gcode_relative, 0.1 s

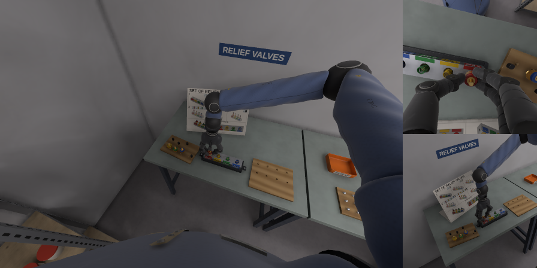R 623 12 73, 1 1 -100, 10 100 1, 16, tips 0 -21 176, 15 15 177, -15 22 178. Base. Camera 133 5 825, 64 8 -77, 12 -99 0

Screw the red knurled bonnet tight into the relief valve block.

G91 G1 X-1.5 Y0.1 Z-0.6 A0.0 B0.0 C0.0 S1.7
